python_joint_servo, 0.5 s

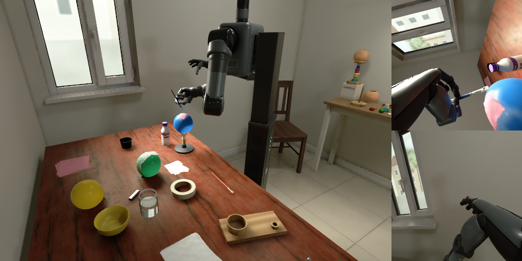R joints -22 32 -1 130 4 -30 78, 534 -318 402, 67 48 -56, 72 -61 34, 96, tips 17 -36 107, 32 130 106, 6 131 107, -20 131 104. L joints -7 29 -66 114 -72 -108 34, 334 191 288, 17 90 -40, -97 8 -22, 0, tips 16 -37 107, 24 -52 109, 6 -45 63, -14 -43 56. Torso joints 829. Base. Camera -357 1213 648, 45 -80 -40, -87 -49 -1
right.servo_j([-0.380, 0.554, -0.011, 2.260, 0.069, -0.527, 1.366])
right.gripper.move(0.096)
right.move_thumb(0.017, -0.036, 0.107)
right.move_index(0.032, 0.130, 0.106)
right.move_middle(0.006, 0.131, 0.107)
right.move_ring(-0.020, 0.131, 0.104)
left.servo_j([-0.127, 0.507, -1.144, 1.996, -1.257, -1.879, 0.590])
left.gripper.move(0.000)
left.move_thumb(0.016, -0.037, 0.107)
left.move_index(0.024, -0.052, 0.109)
left.move_middle(0.006, -0.045, 0.063)
left.move_ring(-0.014, -0.043, 0.056)
torso.move(0.829)
base.move(0.000, 0.000, 0.000)

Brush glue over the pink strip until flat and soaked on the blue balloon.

right.servo_j([-0.379, 0.555, -0.010, 2.253, 0.073, -0.521, 1.366])
right.move_thumb(0.016, -0.037, 0.105)
right.move_index(0.032, 0.129, 0.107)
left.servo_j([-0.359, 0.851, -0.967, 2.342, -1.028, -1.612, 1.007])
left.move_thumb(0.017, -0.040, 0.106)
left.move_index(0.024, -0.048, 0.106)
left.move_ring(-0.014, -0.043, 0.057)
torso.move(0.830)
